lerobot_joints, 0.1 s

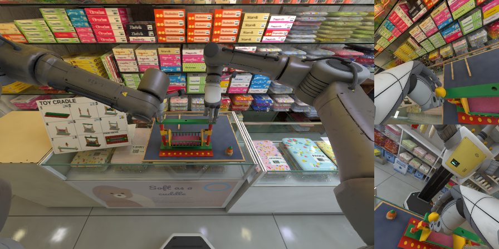R joints 90 44 -72 86 133 -104 -104, 577 -115 1117, 0 0 -100, -99 16 0, 23, tips 15 28 134, 26 65 136, 7 68 135, -11 43 71. L joints 103 56 -98 133 65 -88 127, 579 129 1116, 0 1 -100, -90 -44 0, 22, tips 15 -28 134, 26 -69 136, 6 -64 136, -11 -43 72. Torso joints 780. Base. Head 0 43. Camera 140 0 1483, 73 0 -68, 0 -100 0
{"right_j1.pos": 89.9, "right_j2.pos": 43.5, "right_j3.pos": -71.7, "right_j4.pos": 86.4, "right_j5.pos": 132.9, "right_j6.pos": -104.2, "right_j7.pos": -103.8, "right_grip.pos": 22, "right_thumb_x.pos": 14.8, "right_thumb_y.pos": 27.7, "right_thumb_z.pos": 134.5, "right_index_x.pos": 25.9, "right_index_y.pos": 65.5, "right_index_z.pos": 135.8, "right_middle_x.pos": 6.6, "right_middle_y.pos": 68.0, "right_middle_z.pos": 135.0, "right_ring_x.pos": -10.7, "right_ring_y.pos": 43.4, "right_ring_z.pos": 71.0, "left_j1.pos": 103.2, "left_j2.pos": 55.6, "left_j3.pos": -98.0, "left_j4.pos": 133.1, "left_j5.pos": 65.2, "left_j6.pos": -87.8, "left_j7.pos": 127.4, "left_grip.pos": 21, "left_thumb_x.pos": 14.9, "left_thumb_y.pos": -28.5, "left_thumb_z.pos": 134.5, "left_index_x.pos": 25.9, "left_index_y.pos": -69.0, "left_index_z.pos": 135.8, "left_middle_x.pos": 6.4, "left_middle_y.pos": -64.1, "left_middle_z.pos": 135.7, "left_ring_x.pos": -10.7, "left_ring_y.pos": -43.3, "left_ring_z.pos": 71.8, "t1.pos": 779.8, "forward.pos": 0.0, "left.pos": 0.0, "turn_left.pos": 0.0, "pan.pos": 0.0, "tilt.pos": 42.9}

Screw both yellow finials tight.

{"right_j1.pos": 89.5, "right_j2.pos": 45.2, "right_j3.pos": -71.8, "right_j4.pos": 87.5, "right_j5.pos": 133.7, "right_j6.pos": -99.8, "right_j7.pos": -97.8, "right_grip.pos": 5, "right_thumb_x.pos": 16.3, "right_thumb_y.pos": 42.5, "right_thumb_z.pos": 131.4, "right_index_x.pos": 24.9, "right_index_y.pos": 63.3, "right_index_z.pos": 134.2, "right_middle_x.pos": 6.6, "right_middle_y.pos": 61.8, "right_middle_z.pos": 133.6, "right_ring_x.pos": -10.7, "right_ring_y.pos": 43.4, "right_ring_z.pos": 68.5, "left_j1.pos": 102.6, "left_j2.pos": 58.0, "left_j3.pos": -99.1, "left_j4.pos": 134.4, "left_j5.pos": 60.9, "left_j6.pos": -82.6, "left_j7.pos": 120.8, "left_grip.pos": 5, "left_thumb_x.pos": 15.9, "left_thumb_y.pos": -38.1, "left_thumb_z.pos": 132.5, "left_index_x.pos": 24.9, "left_index_y.pos": -63.9, "left_index_z.pos": 134.3, "left_middle_x.pos": 6.5, "left_middle_y.pos": -62.9, "left_middle_z.pos": 134.1, "left_ring_x.pos": -10.7, "left_ring_y.pos": -43.3, "left_ring_z.pos": 69.8, "t1.pos": 781.3, "forward.pos": 0.0, "left.pos": 0.0, "turn_left.pos": 0.0, "pan.pos": 0.2, "tilt.pos": 42.9}
